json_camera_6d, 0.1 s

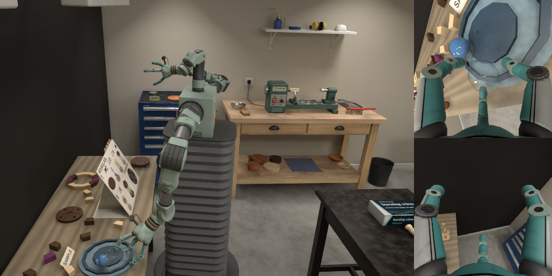R -370 -437 2236, -95 4 30, 30 -5 95, 142, tips 0 -82 147, 71 41 147, -71 41 147. L -337 478 1383, -67 75 -2, -5 -2 100, 76, tips 0 46 146, 40 -23 147, -39 -23 146. Base. Camera 1014, 4 -93 -37
{"right": {"position": [-0.370, -0.437, 2.236], "rotation": [-0.056, -0.998, -0.032, 0.302, -0.048, 0.952], "gripper": 0.142, "thumb": [0.000, -0.082, 0.147], "index": [0.071, 0.041, 0.147], "middle": [-0.071, 0.041, 0.147]}, "left": {"position": [-0.337, 0.478, 1.383], "rotation": [-0.744, -0.667, -0.051, -0.053, -0.016, 0.998], "gripper": 0.076, "thumb": [0.000, 0.046, 0.146], "index": [0.040, -0.023, 0.147], "middle": [-0.039, -0.023, 0.146]}, "base": [0.000, 0.000, 0.000]}

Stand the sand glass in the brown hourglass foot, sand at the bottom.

{"right": {"position": [-0.370, -0.437, 2.236], "rotation": [-0.055, -0.998, -0.032, 0.302, -0.047, 0.952], "gripper": 0.142, "thumb": [0.000, -0.082, 0.147], "index": [0.071, 0.041, 0.147], "middle": [-0.071, 0.041, 0.147]}, "left": {"position": [-0.337, 0.478, 1.383], "rotation": [-0.744, -0.667, -0.050, -0.053, -0.016, 0.998], "gripper": 0.069, "thumb": [0.000, 0.039, 0.146], "index": [0.034, -0.019, 0.147], "middle": [-0.034, -0.020, 0.146]}, "base": [0.000, 0.000, 0.000]}
